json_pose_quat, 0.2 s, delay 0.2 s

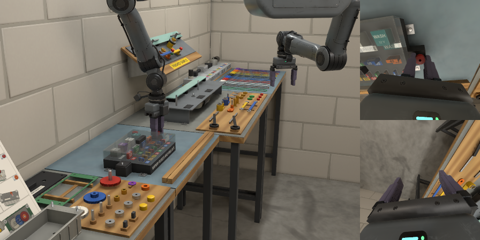R 504 -218 175, 0 0 -100, 0 100 0, 94. L 256 425 58, -1 1 -100, 66 -75 -1, 24. Base. Camera -1393 677 610, 94 -20 -29, -21 -98 0
{"right": {"position": [0.504, -0.218, 0.175], "rotation": [0.000, 0.000, -1.000, 0.000], "gripper": 0.094}, "left": {"position": [0.256, 0.425, 0.058], "rotation": [0.005, -0.935, -0.354, 0.003], "gripper": 0.024}, "base": [0.000, 0.000, 0.000]}

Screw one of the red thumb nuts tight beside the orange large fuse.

{"left": {"position": [0.257, 0.426, 0.056], "rotation": [0.004, -0.994, 0.108, -0.003], "gripper": 0.001}}
